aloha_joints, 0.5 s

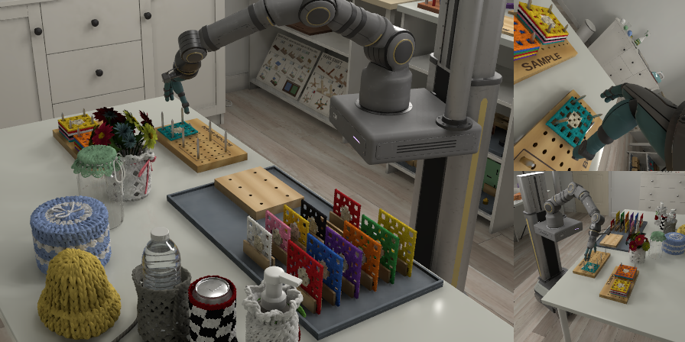R joints -17 54 -36 73 -10 50 73, 585 -145 107, -9 -2 -100, 29 -96 0, 81, tips 13 -14 101, 18 93 102, 3 94 103. Torso joints 485. Base. Camera 846 1655 828, -23 -86 -45, -97 25 1
[-0.303, 0.935, -0.634, 1.277, -0.169, 0.870, 1.277, 1.00, 0.013, -0.014, 0.101, 0.018, 0.093, 0.102, 0.003, 0.094, 0.103, 0.485, 0.000, 0.000, 0.000]

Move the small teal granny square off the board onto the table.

[-0.275, 0.977, -0.627, 1.264, -0.164, 0.827, 1.279, 1.00, 0.013, -0.014, 0.101, 0.018, 0.093, 0.102, 0.003, 0.094, 0.103, 0.485, 0.000, 0.000, 0.000]
